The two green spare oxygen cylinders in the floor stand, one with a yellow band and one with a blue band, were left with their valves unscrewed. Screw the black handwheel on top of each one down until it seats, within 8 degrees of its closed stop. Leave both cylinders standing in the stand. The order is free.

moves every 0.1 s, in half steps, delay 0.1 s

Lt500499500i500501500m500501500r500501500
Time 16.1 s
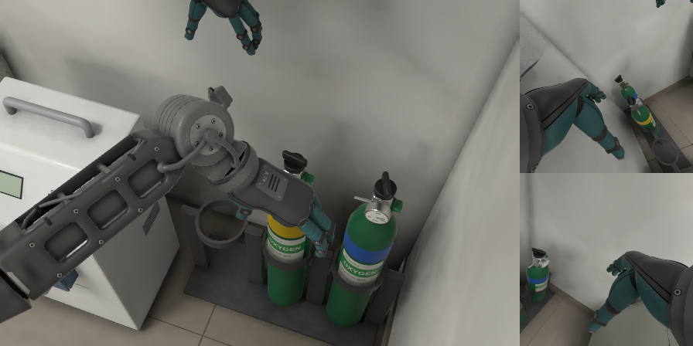C557 R506671344500600501596501472096t515488623i521606624m504606625r487607622e414622291 L481676439499600501404499528096t515512623i521394624m504394625r487393622e382615494

R501500502 L505498488501498502500t500489501i500512501m500512500r500512500
R501498504 L512494468501498504500t500488501i500514501r500512500
R504494507 L520488447502496509500t500486501i500513500m500512500r500512500
R504492510 L530482434502494511500t500487500i500512500m500512500r500512500
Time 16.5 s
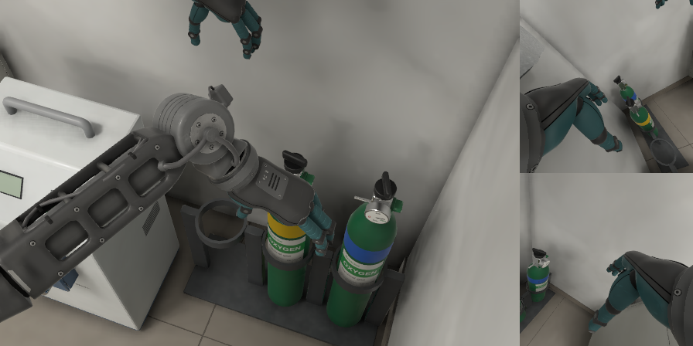C557 R507671345500600501596501472096t515488623i521606624m504606625r487607622e414622291 L484675433496600502404496526077t515499624i521409625m504406625r487406622e387620490

R504492510 L535478424503494513500t500488500i500511500m500512500r500512500
R504492510 L536476426503494513500t500495500i500505500m500506500r500505500
R504492510 L536472431503494513500t500496500i500503500m500505500r500505500
R502490511 L538472437503494513500t500495500i500503500m500501500
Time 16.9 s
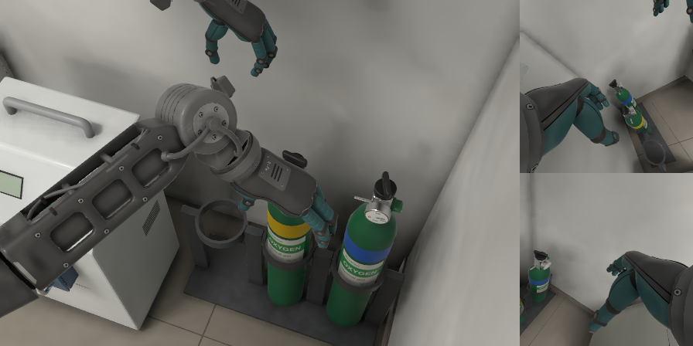C557 R507669348500600500596500472096t515488623i521606624m504606625r487607622e415622293 L491670417486599504403486521056t515489625i521418625m504417625r488416622e403631478

R502490509 L541472440502494514500t501483498i500510499m500504499
R504488507 L541470443502494514500t500494500i500504500
R502488506 L540468449502494514500t500504500i500497500m500501500
R501490507 L543468455501494513500
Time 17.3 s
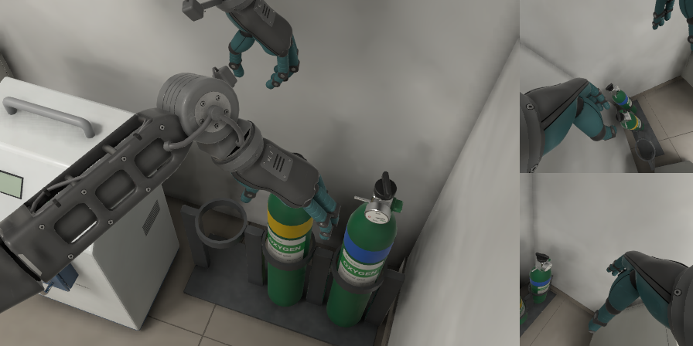C557 R508667349500600500596500472096t515488623i521606624m504606625r487607622e417622294 L499663405476597505405475516044t515481624i521423625m504420625r488419622e421636463

R500490506 L547468459502494511500
R501488504 L548468463503494513500
R503488503 L543470470502494511500
R501492502 L535474480501496510500
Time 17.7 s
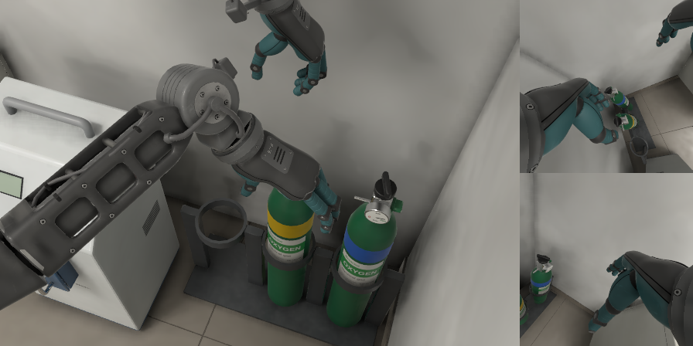C557 R508664350500600500596500472096t515488623i521606624m504606625r487607622e417621294 L509656397466594505407466512052t515486624i521420625m504420625r488419622e436635452

R498494501 L525482489501496507500
L516488494
R500498500 L509496498
L503498500498500501500
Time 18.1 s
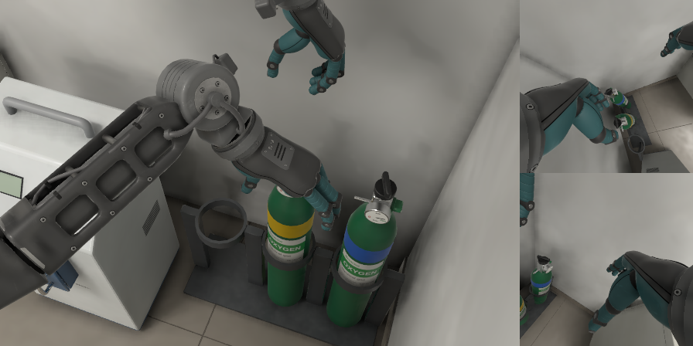C557 R508664350500600500596501472096t515488623i521606624m504606625r487607622e418621294 L513653396463593504408463510052t515486624i521420625m504420625r488419622e441633448

L500500500
L500500500500500500500
hold
R500502500 L500502500
R500510500e502506499 L500510500e500508500
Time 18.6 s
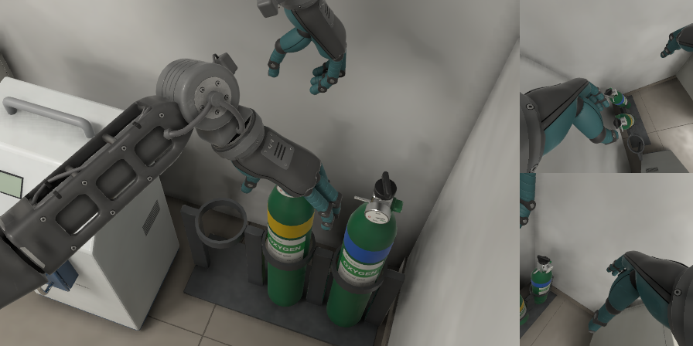C557 R508664350500600500596500472096t515488623i521606624m504606625r487607622e418621294 L513653395463593504408463510052t515486624i521420625m504420625r488419622e441633448

R500520500e502518499 L500520500e500520500
R499528498e502528499 L498528501e501530502
R500534500e502536499 L500534500e501536502
R500542500e500542500 L500542500e500540500
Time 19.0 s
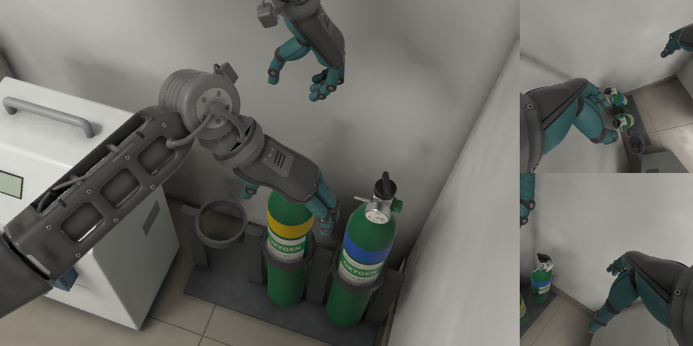C557 R508670350500600500596501472096t515488623i521606624m504606625r487607622e418627294 L513659396463593504408463510052t515486624i521420625m504420625r488419622e441639448

R500550500e498544501 L500550500e497544500
R500552500e498544501 L500552500e496544501
R500548500e498544501 L500548500e497542500
R500540500e500542500 L500540500e500540500
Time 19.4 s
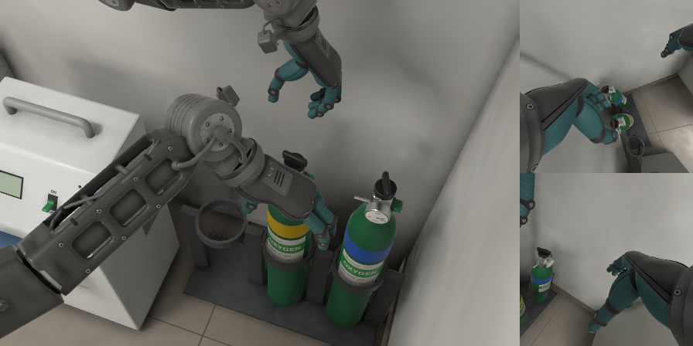C557 R508680350500600500596501472096t515488623i521606624m504606625r487607622e417636294 L513670396463593504408463510052t515486624i521420625m504420625r488419622e441648448

R500538500e500540500 L500538500e500540500
R500540500e500540500 L500540500e500540500
R500540500e500540500 L500540500e500540500
R498540501e500540500 L500542500e500540500
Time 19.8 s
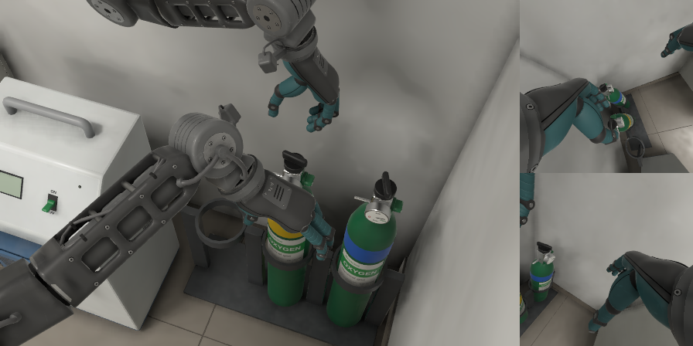C557 R508689350500600500596501472096t515488623i521606624m504606625r487607622e417645294 L513679396463593504408463510052t515486624i521420625m504420625r488419622e441657448

R500540500e500540500 L500540500e500540500
R500538500e500540500 L500538500e500540500
R500538500e500540500 L500538500e500540500
R500540500e500540500 L500540500e500540500
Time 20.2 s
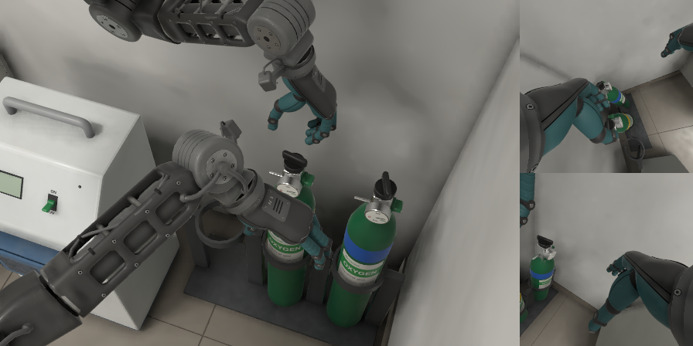C557 R508698350500600500596501472096t515488623i521606624m504606625r487607622e417654294 L513688396463593504408463510052t515486624i521420625m504420625r488419622e441666448

R500540500e500540500 L500540500e500540500
R500538500e500540500 L500538500e500540500
R500540500e500540500 L500540500e500540500
R500540500e500540500 L500538500e500540500
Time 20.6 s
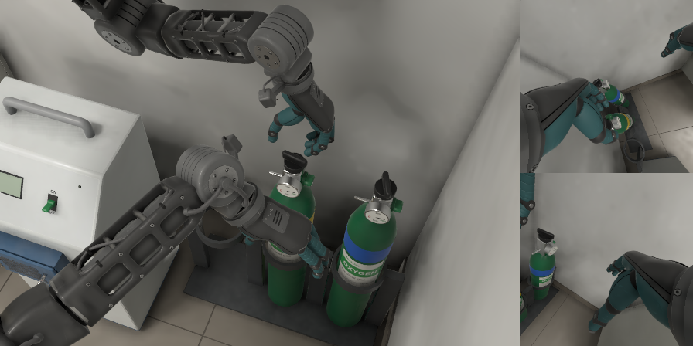C557 R508706350500600501596501472096t515488623i521606624m504606625r487607622e417663294 L513696396463593504408463510052t515486624i521420625m504420625r488419622e441674448

R500540500e500540500 L500540500e500540500
R500540500e500540500 L500540500e500540500
R500538500e500540500 L500540500e500540500
R500540500e500540500 L500540500e500540500
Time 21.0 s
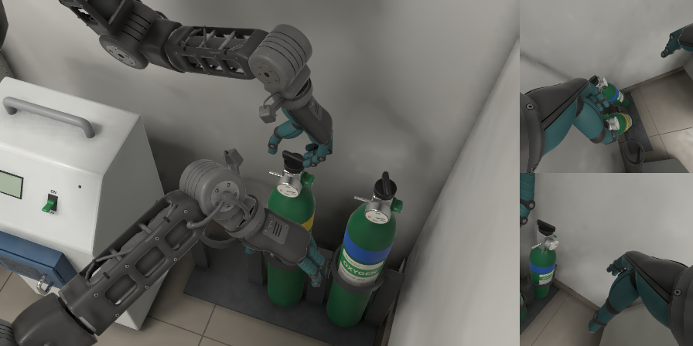C557 R508715350500600500596501472096t515488623i521606624m504606625r487607622e417671294 L513705396463593504408463510052t515486624i521420625m504420625r488419622e441683448

R500540500e500540500 L500540500e500540500
R500540500e500540500 L500540500e500540500
R500540500e500540500 L500540500e500540500
R500538500e502540499 L500538500e500540500
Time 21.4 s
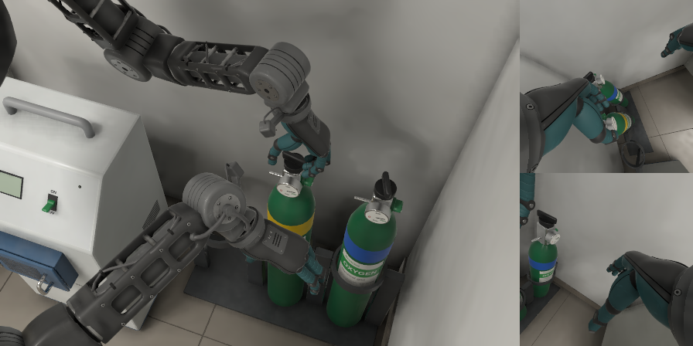C557 R508725350500600501596501472096t515488623i521606624m504606625r487607622e417680294 L513715396463593504408463510052t515486624i521420625m504420625r488419622e441692448

R500534500e502538499 L500532500e503540500
R500524500e503534497 L500524500e504536499
R500514500e502522499 L500516500e504522499
hold
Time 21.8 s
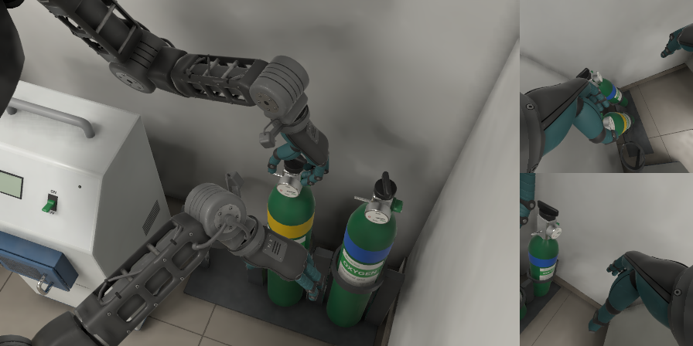C557 R508729350500600500596501472096t515488623i521606624m504606625r487607622e418687294 L513719396463593504408462510052t515486624i521420625m504420625r488419622e441699448

hold
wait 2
R500502500
B501500500
B510499500
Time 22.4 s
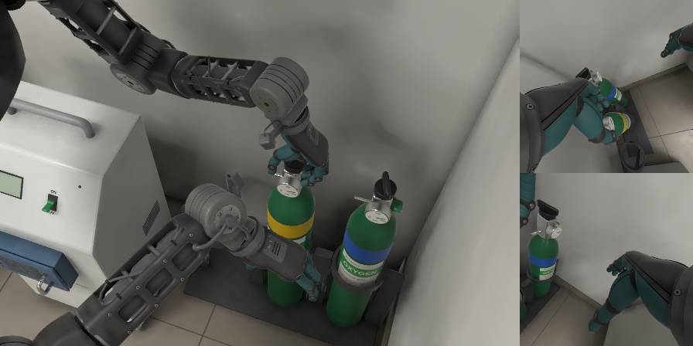C557 R508729350500600500596501472096t515488623i521606624m504606625r487607622e418687294 L513719395463593504408463510052t515486624i521420625m504420625r488419622e441699448

B523499500
B533499500
B533498500
B522498501
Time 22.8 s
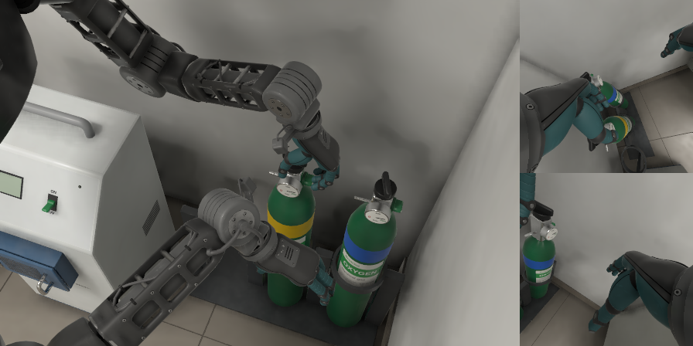C557 R518729347500600500596500472096t515488623i521606624m504606625r487607622e429687290 L523719392463593504408463510052t515486624i521420625m504420625r488419622e452699444

hold
hold
hold
hold
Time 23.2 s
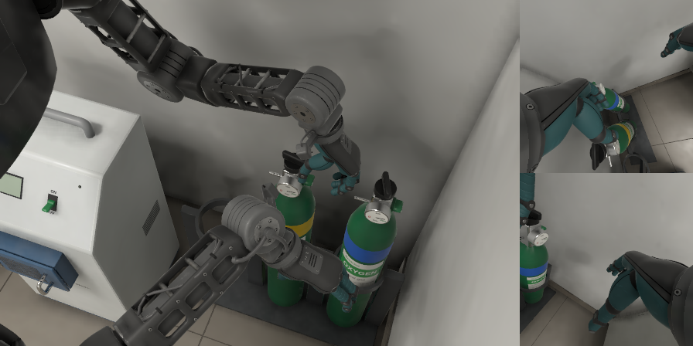C557 R520730346499600501596501472096t515488623i521606624m504606625r487607622e431687290 L525720391462593504408462510052t515486624i521420625m504420625r488419622e454699443

hold
hold
hold
hold
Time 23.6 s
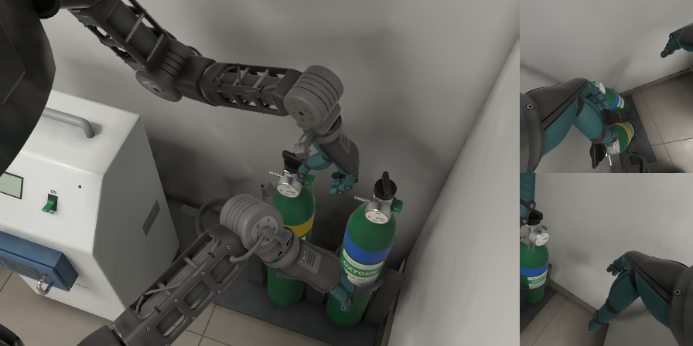C557 R521729346500600501596501472096t515488623i521606624m504606625r487607622e431687290 L526719391463593504408463510052t515486624i521420625m504420625r488419622e454699443

hold
L521500503500506500500
L543502507500514500500
L578502514500522500500
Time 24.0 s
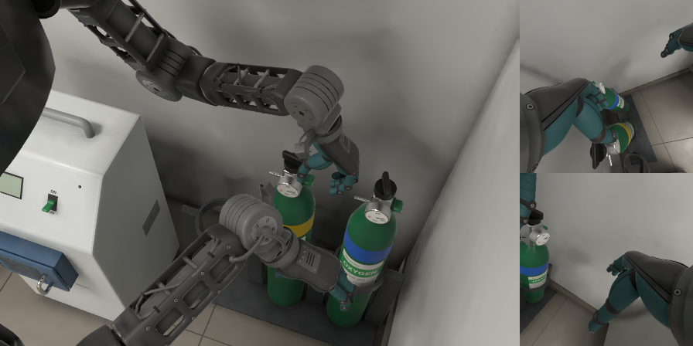C557 R521729346500600500596501472096t515488623i521606624m504606625r487607622e431687290 L528720392463593505408462513052t515486624i521420625m504420625r488419622e457697443

L605502517500528500500
L618498519499530498500
L614496517500528497500
L590502514500524497500
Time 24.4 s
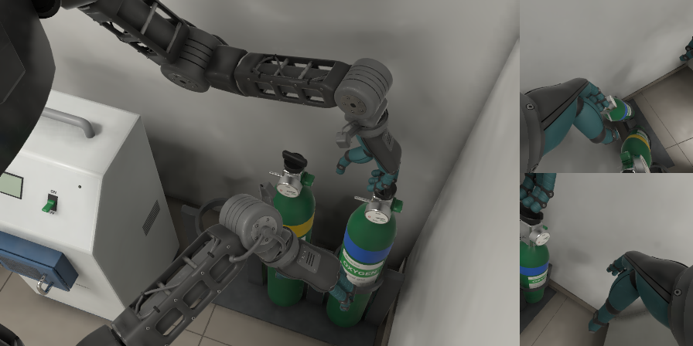C557 R521729346500600500596500472096t515488623i521606624m504606625r487607622e431687290 L551720396464593512413462531052t515486624i521420625m504420625r488419622e473687441

L562510510499518498500
L531512505500510500500
L510510502502504499500
hold
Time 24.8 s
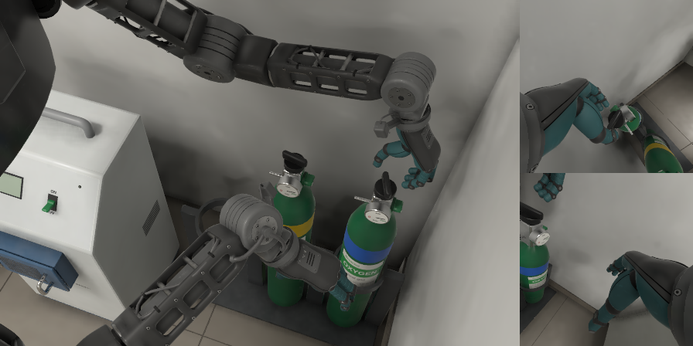C557 R521729346500600500596500472096t515488623i521606624m504606625r487607622e431687290 L562721398466592517417462541052t515486624i521420625m504420625r488419622e479682439

hold
hold
L502528499t500495500i500505500m500505500r500505500
L502554496500498500500
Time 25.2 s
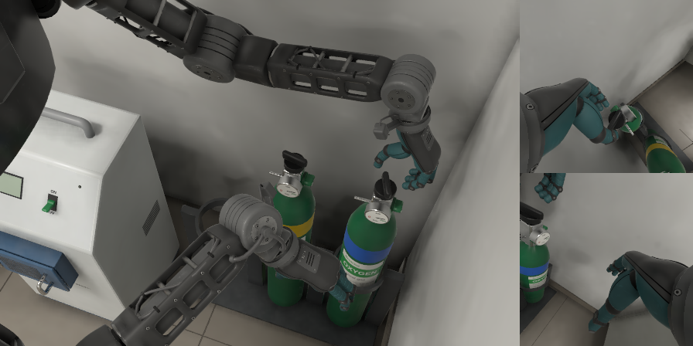C557 R521729346500600501596500472096t515488623i521606624m504606625r487607622e431687290 L562724398466593517417462541050t515485624i521421625m504421625r488420622e478682439

L500558497t500495500i500505500m500505500r500505500
L502542499t500496500i500505500m500505500r500505500
L502524499t500496500m500505500r500505500
Li500504500m500505500r500505500
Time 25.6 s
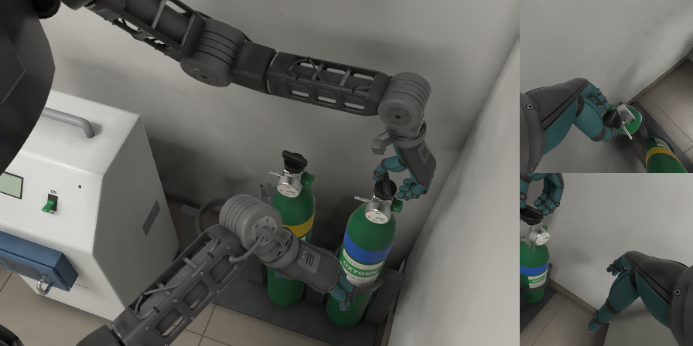C557 R521729346500600500596501472096t515488623i521606624m504606625r487607622e431687290 L562733397466593517417462540038t515480624i521427625m504427625r488427622e477683438

L500502500t500496500i500504500m500505500r500505500
Li500504500m500505500r500505500
Lt499496500i500504500m499500500r500505500
Lt499496500i500504500m500499500r500505500
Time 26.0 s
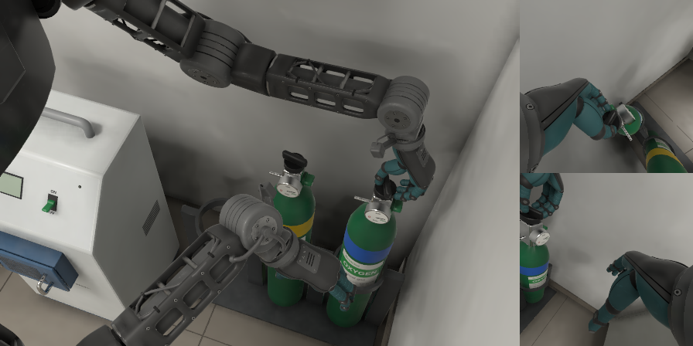C557 R521729346500600500596501472096t515488623i521606624m504606625r487607622e431687290 L562733397466593517416462540030t516476624i521432625m504432626r488433622e477683438

Lt500496500i500499500r500505500
Lt500496499i500503499m500502499r500502500
Lt501485495i500510497m500506498
Lt502474491i499517495m500509497
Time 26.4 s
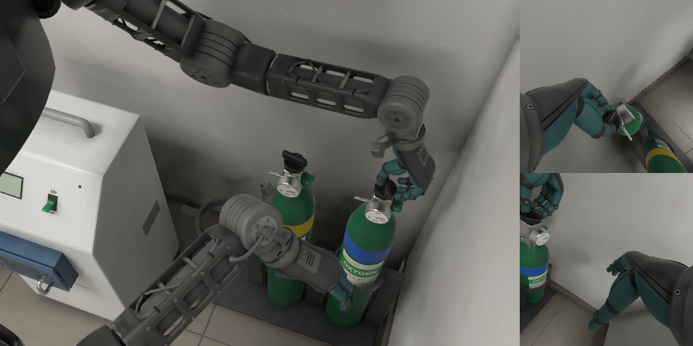C557 R521729346500600500596501472096t515488623i521606624m504606625r487607622e431687290 L562733397466593516416462540024t516471624i521434625m504432625r488437622e477683438

L500500500t503471489i499519494m501510497
hold
Lm501511497r500501500
Lt502469487i499520493m501512496
Lt502468487
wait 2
L499502498501518502500
L496504495501538502500
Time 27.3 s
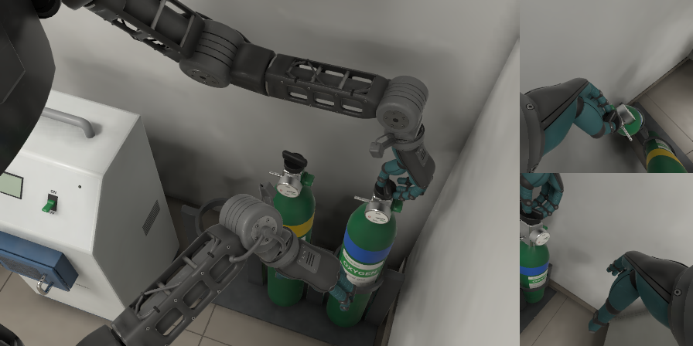C557 R521729346500600500596501472096t515488623i521606624m504606625r487607622e431687290 L562733397467593517417463541023t516471624i522435625m504432625r488438622e477683438

L495506494500558503500
L492508494500572503500
L489508494501578502500
L488508495501580502500
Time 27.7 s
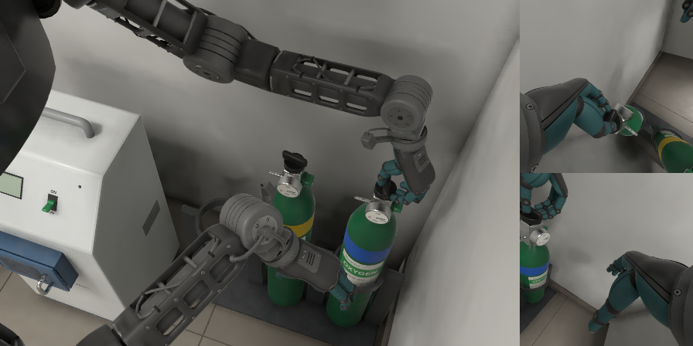C557 R521729346500600501596500472096t515488623i521606624m504606625r487607622e431687290 L562734397478593530443463573022t519471624i522435625m504433625r488438622e480681439

L486508496500580503500t498467486
L486508499501580502500
L484508500501580502500
L486508502501580502500
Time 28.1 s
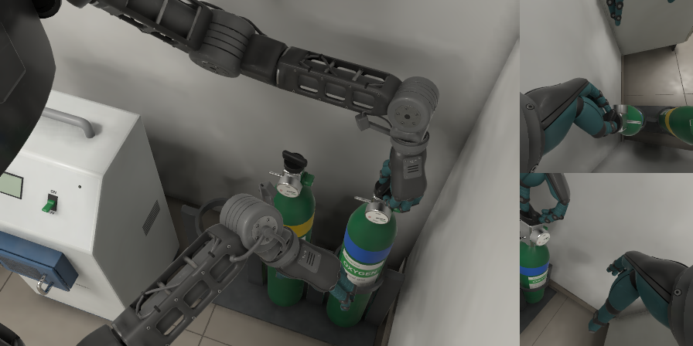C557 R521729346500600501596500472096t515488623i521606624m504606625r487607622e431687290 L560734396501593537499463593022t519471624i522435625m504434625r488438622e483677439

L487508503503580503500
L488508505503580503500t496467486
L490508506503580500500
L491508508503578500500
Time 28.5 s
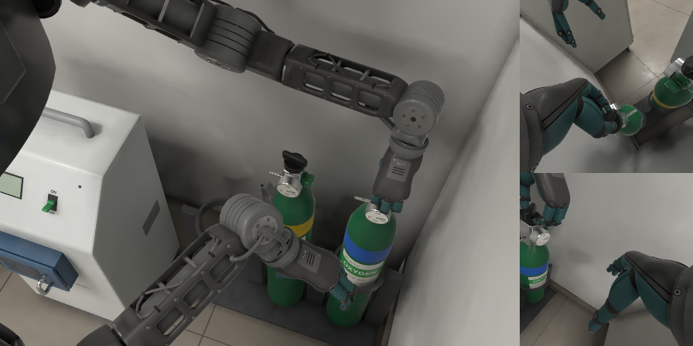C557 R521729346500600500596500472096t515488623i521606624m504606625r487607622e431687290 L559733397519593532545463581022t519471624i522435625m504434625r488438622e485674438

L491508508503568500500
L492508507503556500500
L495508504503544500500
L497508503503532500500t495467486
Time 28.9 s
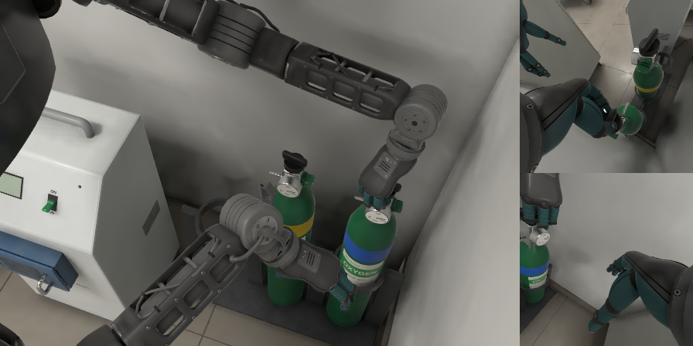C557 R521729346500600501596500472096t515488623i521606624m504606625r487607622e431687290 L559733398531593520576463553022t519471624i521435625m504434625r488438622e487672438

L497508503503520500500
L498508501
hold
Lt493468486i499518494
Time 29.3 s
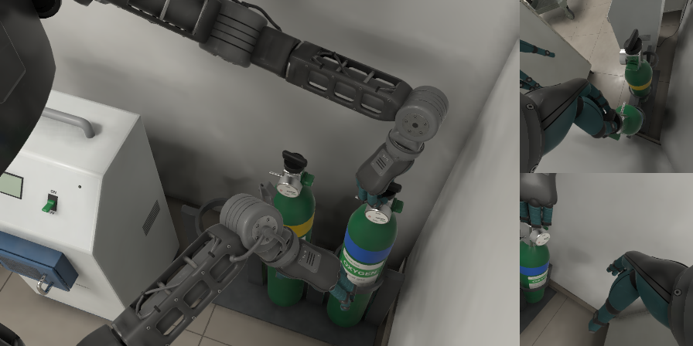C557 R521729346500600501596500472096t515488623i521606624m504606625r487607622e431687290 L559733398533593517582463544022t519471624i521435625m504434625r488438622e487672438

Lt497475491i499514496m501508498
Lt498491498i500505499m500503499
L497504500t500501500i500499500m500499500r500499500
L497500497t500503500i500497500m500496500r500496500
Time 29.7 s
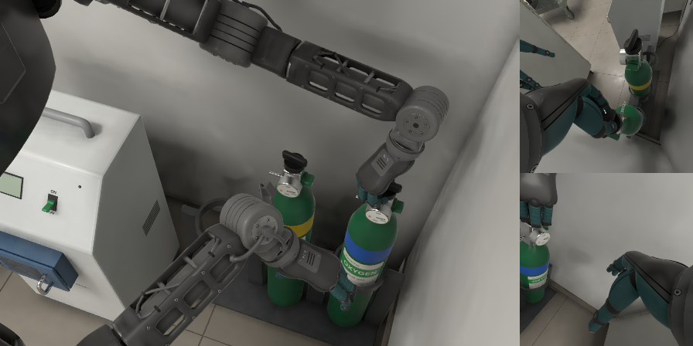C557 R521729346500600501596500472096t515488623i521606624m504606625r487607622e431687290 L559733398533593517582463544023t519472624i521435625m504434625r488438622e487672438

L499494498t500504500i500495500m500494500r500494500
L499480498t498514499i500485500m500487500r500482500
L500468500500498500500t496515499i500488500r500485500
L500462500500488500500t496510499i500492500
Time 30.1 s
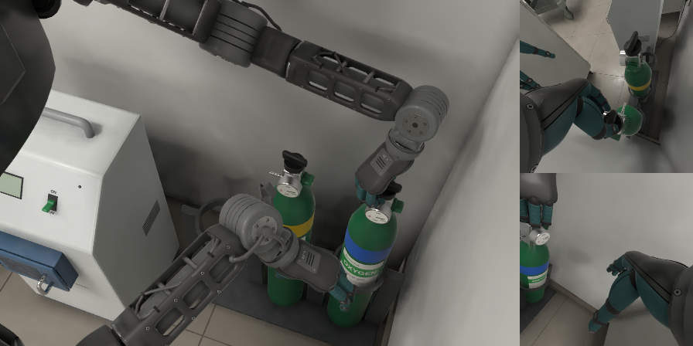C557 R521729346500600500596501472096t515488623i521606624m504606625r487607622e431687290 L558731398533593517582463543044t518483624i521424625m504424625r487425622e487671439

L500460497500472500500t498502500r500497500
L499468496500450500500
L499480496500432500500t499498501
L500490494500416500500
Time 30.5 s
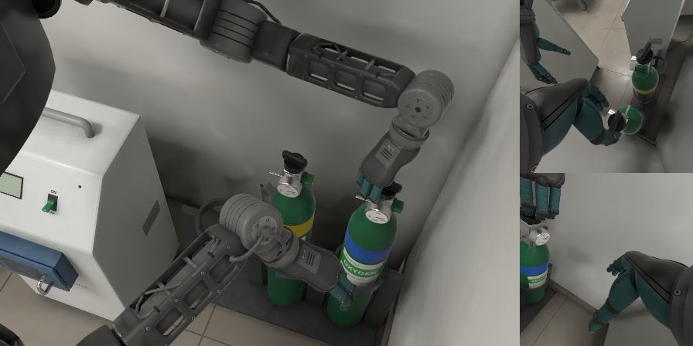C557 R521729346500600501596500472096t515488623i521606624m504606625r487607622e431687290 L558723398527593526567462564053t516488624i521420625m504420625r487420622e486673441

L500496494498404501500
L502498496498400501500
L504498499500400500500
L504498502500400500500
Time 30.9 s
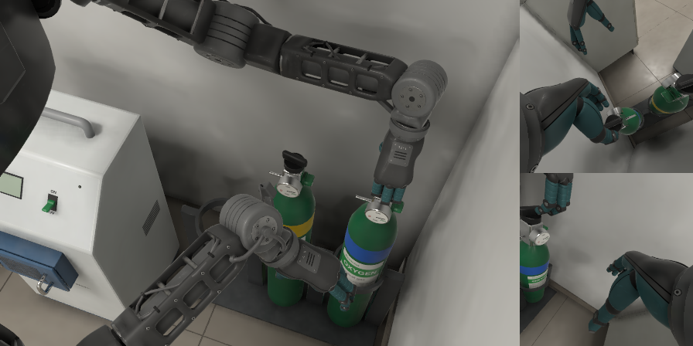C557 R521729346500600501596501472096t515488623i521606624m504606625r487607622e431687290 L557722397504593537509463592052t515487624i521420625m504420625r487419622e482678442

L504498505500398500500
L504498507498398501500
L504500507498400501500
L501500510500400500500
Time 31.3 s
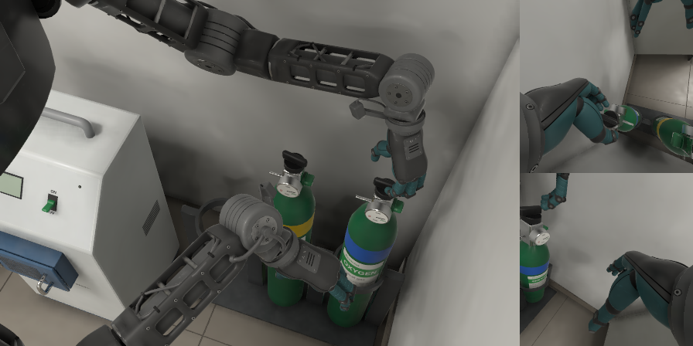C557 R521729346500600501596501472096t515488623i521606624m504606625r487607622e431687290 L557722398477593529443463573052t515487624i521420625m504420625r487419622e477683442

L501498513500398500500
L498498515500398500500
L496498514500400500500
L495498515500400500500
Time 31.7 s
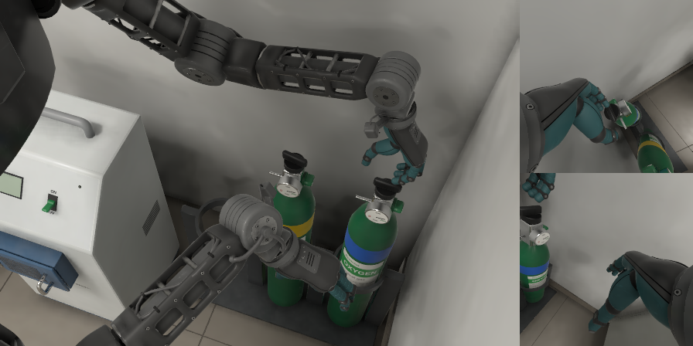C557 R521729346500600501596501472096t515488623i521606624m504606625r487607622e431687290 L557721400463593506408463514052t515487624i521420625m504420625r487419622e472688440

L492500515500402500500e487512488
L491500514500418500500e492506494
L492500509500440500500e497502497
L495500504500466500500
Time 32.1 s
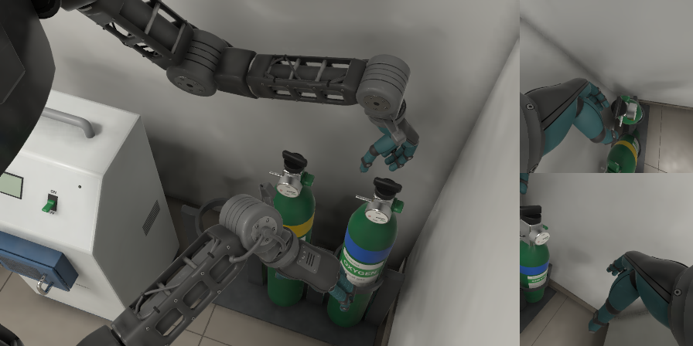C557 R521729346500600501596501472096t515488623i521606624m504606625r487607622e431687290 L555721402468593482419463455052t515487624i521420625m504420625r487419622e470690438

hold
hold
B499500500
B491501500
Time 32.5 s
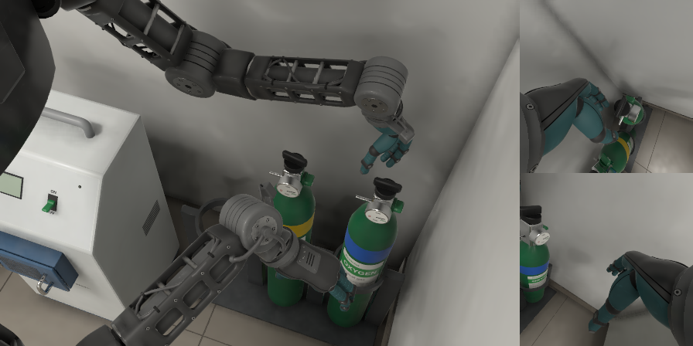C557 R521729346500600500596501472096t515488623i521606624m504606625r487607622e431687290 L555721403470593479424463447052t515487624i521420625m504420625r487419622e470690438

B477502500
B462502500
B451502500
B444503500
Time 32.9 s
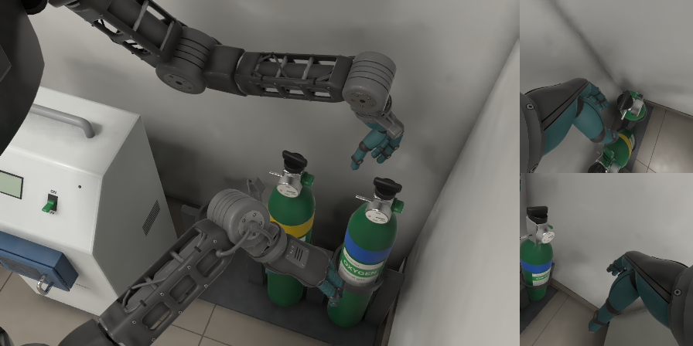C557 R508729351499600501596501472096t515488623i521606624m504606625r487607622e417687294 L541721407469593479423463447052t515487624i521420625m504420625r487419622e456690442

B444504500
B449503500
L503498500 B460502500
B474502500
